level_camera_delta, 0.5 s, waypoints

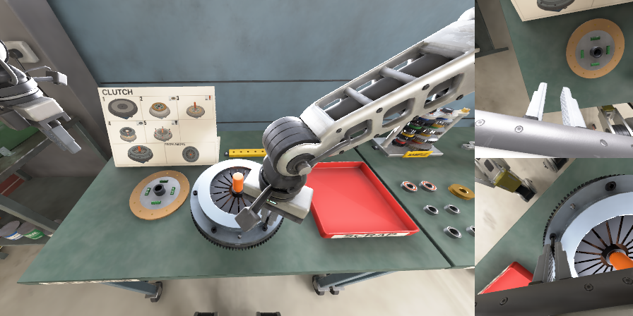R 69 344 155, 0 100 -1, -88 0 47, 5. L -419 257 298, 0 100 -1, 94 -1 -35, 24. Base. Head 0 45. Camera 490, 0 71 71, 100 0 0

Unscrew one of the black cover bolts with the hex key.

R503501494500635499495 L500500500 B500500500
